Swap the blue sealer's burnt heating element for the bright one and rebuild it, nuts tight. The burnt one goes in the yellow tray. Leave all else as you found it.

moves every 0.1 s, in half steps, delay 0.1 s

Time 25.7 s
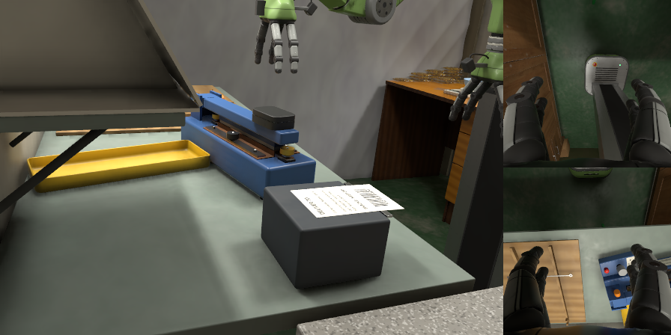C520 R513530514500600500530500405126t518426647i518574647m482574647r482426647e573495553 L625552483500600500470500595126t518574647i518426647m482426647r482574647e694512509

R502498502 L502500502
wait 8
R503500504 L498498500t500499500i500501500m500501500r500499500
R503512504t500506500i500494500m500494500r500506500 L489498498t500494500i500506500m500506500r500494500
R502524502t500512500i500489500m500489500r500511500 L479498493500498500500t500488500i500512500m500512500r500488500
R505530503t500511500i500489500m500489500r500511500 L472500492t500489500i500512500m500512500r500488500
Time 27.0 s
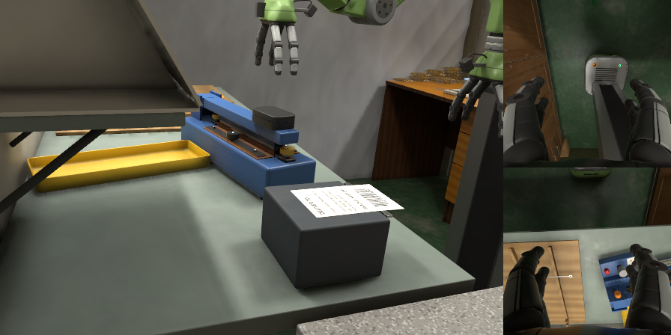C520 R513531514500600500530500405125t518430647i518570647m482570647r482430647e573495553 L624552482500600500470500595124t518570647i518430647m482430647r482570647e693512508

R509528505t500509499i500489499m500489499r500511499 L472498492t500491500i500511500m500511500r500489500
R520520511t500506500i500489500m500489500r500511500 L475498494500498500500t500494500i500511500m500511500r500489500
R531512517t500505500i500489500m500489500r500511500 L477498494t500495500i500511500m500511500r500489500
R529506516t500506500i500488500m500488500r500512500 L481498495498498502500t500495500i500511500m500511500r500489500
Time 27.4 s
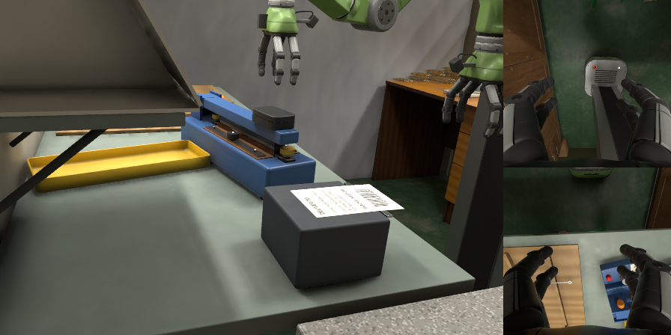C520 R515537515500600500530500405098t518442647i518556647m482556647r482444647e576499554 L618552480501600500468500595098t518558647i518445647m482445647r482555647e687513506

R527502514t500507500i500489498m500489498r500511498 L488498498t500493500i500511500m500511500r500489500
R525496514t500508500i500489493m500489493r500511493 L489498498t500492500i500511500m500511500r500489500
R523496515t500508500i500488487m500488487r500512487 L491500497500498500500t500491500i500505500m500505500r500495500
R524498512t500508498i500488486m500488486r500512486 L489500498t500491500i500505500m500505500r500495500
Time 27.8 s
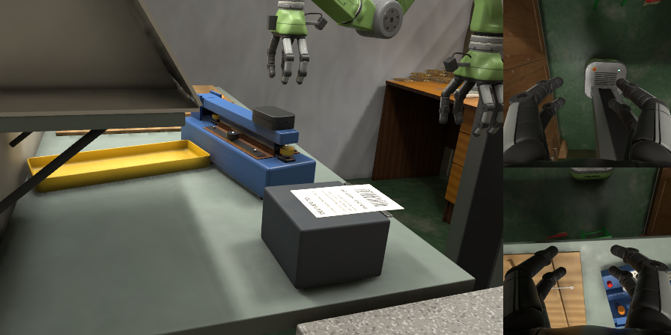C520 R521537518500600500530500405071t518452647i518538640m482538640r482462640e581503557 L614552479500600500467500594074t518548647i518458647m482458647r482542647e683513504

R533500517t500509494i500489490m500489490r500511490 L485500496t500491500
R542496523t500509491i500489496m500489496r500511496 L479498493t500500499i500507499m500507499r500493499
R549496528t500510488i500491499m500491499r500509499e545494527 L475500494500498500500t500487498i500525495m500525495r500475495e472506490
R552494530t500511490i500495500m500495500r500505500e545488527 L475500494t500499500i500502500m500502500r500498500e470512489
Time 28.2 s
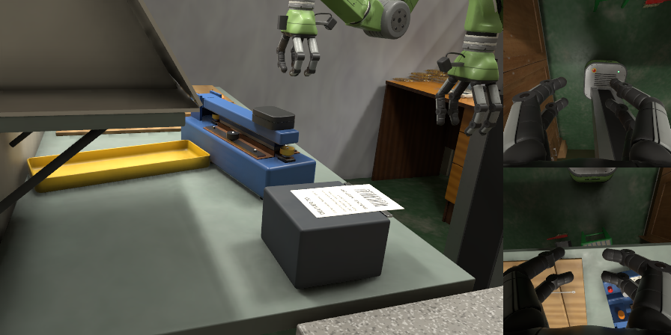C520 R527537521499600499530499405049t518462640i518527631m482527631r482473631e586503560 L611552478501600500467500594063t518542647i518463646m482463646r482537646e681511503

R554488532t500509493i500497500m500497500r500503500e543470527 L474498492500498502500t500498501i500494501m500494501r500506501e472504490
R565480538t500508497e554456534 L474498492500498502500e474496492
R581476548t500507499e570448543 L472498492t500501500e474494490
R596468557t500503498i500492497m500492497r500508497e583438551 L470498493498498500500r500503500
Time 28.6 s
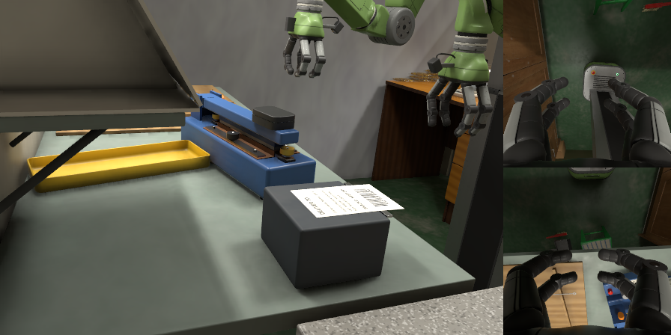C520 R529538523496600497530499405033t518474631i518522631m482522631r482477631e591507563 L605552476500600500465500594060t518539647i518463647m482463647r482537647e675512501

R616464568t500501500i500499500m500499500r500501500e602438564 L472498490
R634460577t500502499i500496498m500496498r500504498e617432574 L474498492500496500500
R646456586t500502501i500504501m500504501r500496501e629430582 L476498492e474492492
R655454590i500503501m500503501r500497501e638428587 L475498494e476490492
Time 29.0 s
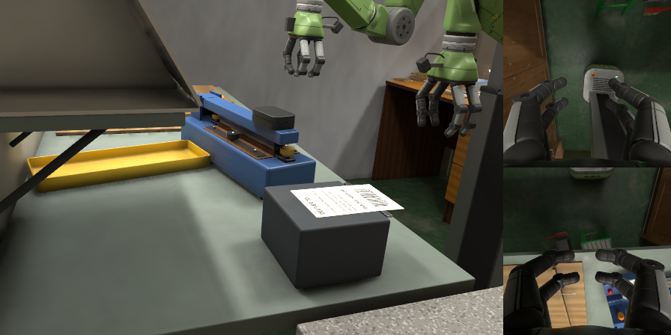C520 R529538523496600497530499405026t518477630i518519630m482519630r482481630e591507563 L599552474501600500463500593062t518539647i518462647m482462647r482539647e669511499

R657454590e640426589 L475498494e476492492
Re640426589 L474498492500498502500e476494492
Re640426589 L474498492e476494492
Re640426589 L474498492e474494492
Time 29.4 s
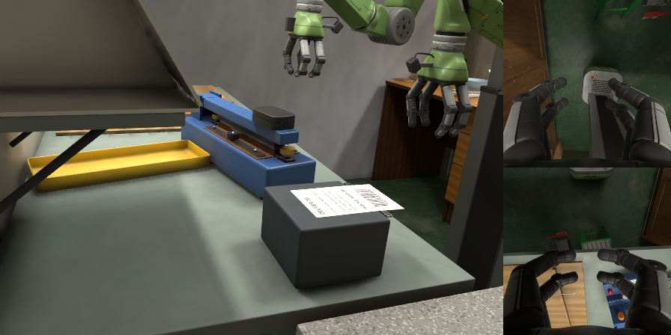C520 R529538523496600497530499405028t518478631i518522631m482522631r482478631e591507563 L593552473500600500462500593062t518539647i518462647m482462647r482539647e664509497

Re640426589 L474496492498498500500e474494492
Re640426589 L477498494e474494492
Re640426589 L475498494500498502500e474494492
Re640426589 L475498494500498502500e474494492
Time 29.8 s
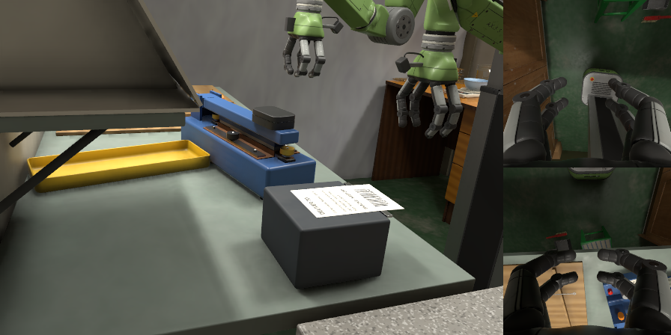C520 R529538523496600497530499405028t518478631i518522631m482522631r482478631e591507563 L588552471501600500461500592062t518539647i518462647m482462647r482539647e659508496

Re640426589 L474498492e474496490
Re640426589 L474498492498498500500
Re640426589 L474498492
Re640426589 L475498494500498500500
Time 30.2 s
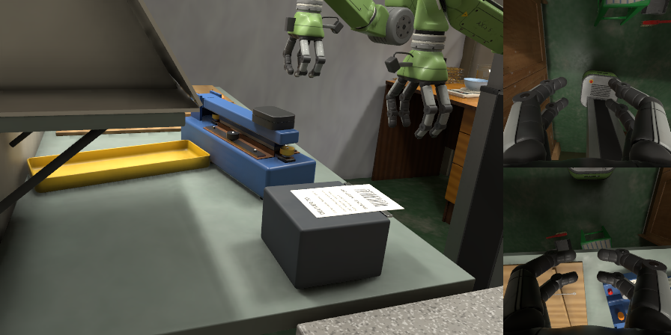C520 R529538523496600497530499405028t518478631i518522631m482522631r482478631e591507563 L582552469501600500460500592062t518539647i518462647m482462647r482539647e654507494

Re640426589 L472500492500496502500
Re640426589 L468498489500496502500
Re640426589 L449494486500492500500
Re638426589 L431486487500486500500
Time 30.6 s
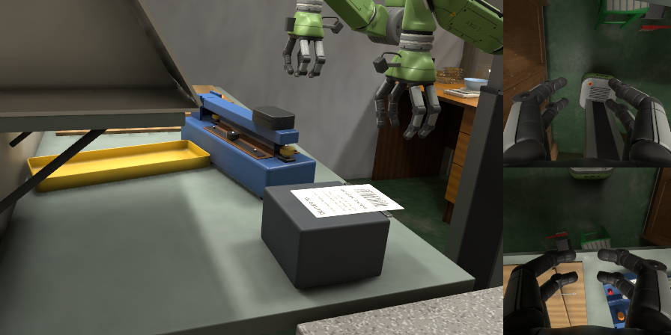C520 R529538523496600497530499405028t518478631i518522631m482522631r482478631e591507563 L575552467500600500458500591062t518539647i518462647m482462647r482539647e647507492

Re638426589 L427466498500468502500
Re638426589 L434440515498446502500
Re638426589 L445414535498424502500e445450499
Re638426589 L458398553498408502500e457426507
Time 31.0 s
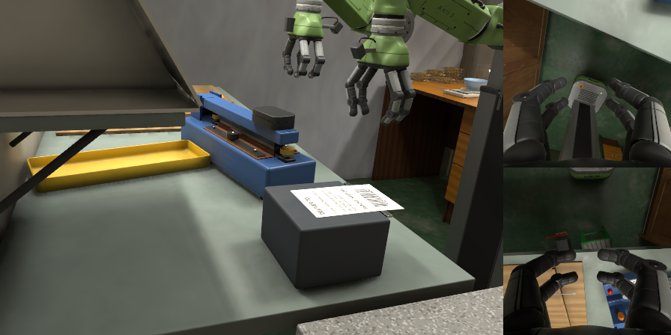C520 R529539522496600497530499405028t518478631i518522631m482522631r482478631e591507563 L560544467500600500433500574062t518539647i518462647m482462647r482539647e633503488

Re638426589 L470408568500398500500e466434516
Re638426589 L478432575500394500500e471456519
Re638426589 L482462574500398500500e477478522
R655454590e638426589 L489486567500412500500e487492520
